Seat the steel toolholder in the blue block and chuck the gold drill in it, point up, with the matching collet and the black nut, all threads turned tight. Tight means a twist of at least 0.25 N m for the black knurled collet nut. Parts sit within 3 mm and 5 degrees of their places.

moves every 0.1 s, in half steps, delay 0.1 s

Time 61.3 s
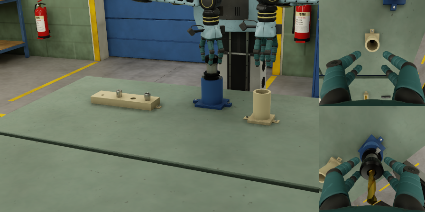C521 R545615666500600500472500596053t518465631i519535631m481535631r481465631e481552708 L585606617500600500545500589047t519531631i519468631m481468631r481531631e655559647

R500500503500362500500
R498500504500362500500e500504500
R498498501500362500500
R500498503500362500500
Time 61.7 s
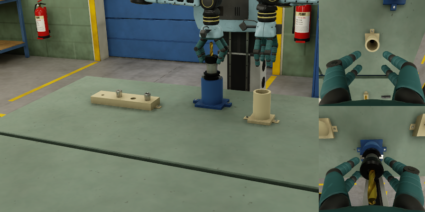C521 R545615666500600500407500536053t518465631i519535631m481535631r481465631e481554708 L585606617500600500545500589047t519531631i519468631m481468631r481531631e655559647

R500498503500362500500
R500500503499364498500
R500500503499364498500
R498500504500362500500
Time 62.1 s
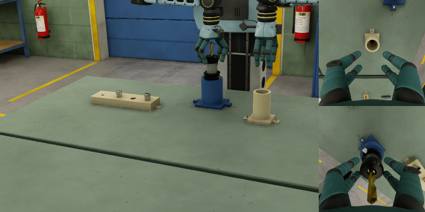C521 R545615665500600500410500457053t518465631i519535631m481535631r481465631e481555708 L585606617500600500545500589047t519531631i519468631m481468631r481531631e655560647

R500498503500362500500
R498498501500362500500
R500498503500362500500
R500500503498362501500e502500499
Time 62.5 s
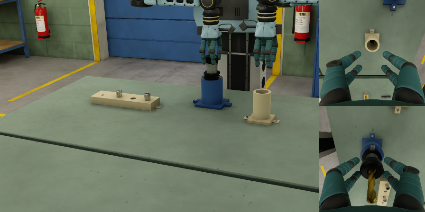C521 R545615665500600500470500405053t518465631i519535631m481535631r481465631e481557708 L585606617500600500545500589047t519531631i519468631m481468631r481531631e655560647

R500498503498362501500
R500498503500362500500
R500498503500386500500
R498500501500430500500
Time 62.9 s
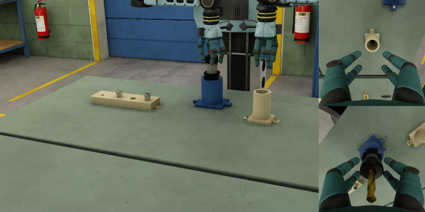C521 R545615665500600500549500413053t518465631i519535631m481535631r481465631e481557708 L585606617500600500545500589047t519531631i519468631m481468631r481531631e655560647

hold
hold
hold
hold
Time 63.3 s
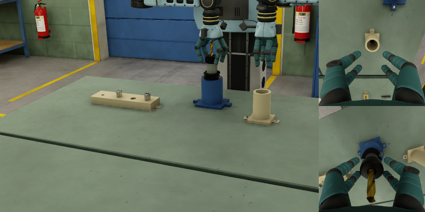C521 R545615665500600500573500432053t518465631i519535631m481535631r481465631e481558708 L585606617500600500545500589047t519531631i519468631m481468631r481531631e655560647

hold
hold
R498498504
R496500505
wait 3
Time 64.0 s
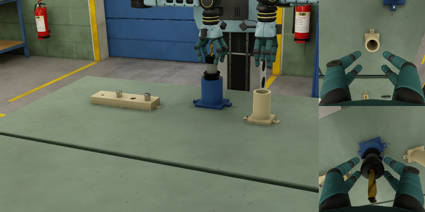C521 R545615666500600500573500432053t518465631i519535631m481535631r481465631e481558708 L585606617500600500545500589047t519531631i519468631m481468631r481531631e655560647

Rt500506500i500494500m500494500r500506500
R500498503500502500500t500512500i500488500m500488500r500512500
R500498503500504500500t500512500i500488500m500488500r500512500
R498498504500510500500t500511500i500488500m500488500r500512500
R498498504500526500500t500506498i500489497m500490497r500510497
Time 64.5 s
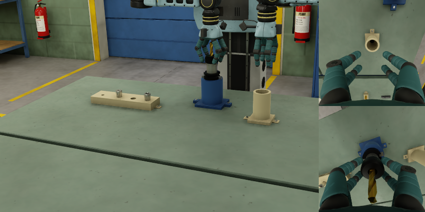C521 R545615666500600500572500431036t518475631i519527631m481527631r481474631e481558708 L585606617500600500545500589047t519531631i519468631m481468631r481531631e655560647

R498500504500550500500t500515494i500476491m500477491r500521492
R498500504500582500500t500522490i500465483m500466484r500530485
R498498504500608500500t500524489i500462480m500463481r500533482
R498498504500624500500t500522491i500465483m500467484r500530485
